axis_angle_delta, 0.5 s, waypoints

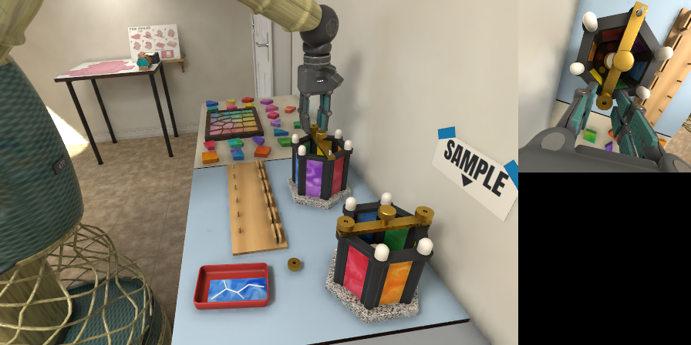R 859 13 173, 0 -1 -100, -100 -9 0, 34. Camera 650 -690 480, 7 84 -53, 99 -11 -5

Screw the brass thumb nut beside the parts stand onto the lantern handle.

position: 0.1 0.0 0.0; rotation: 0.00 0.01 1.00 67.7
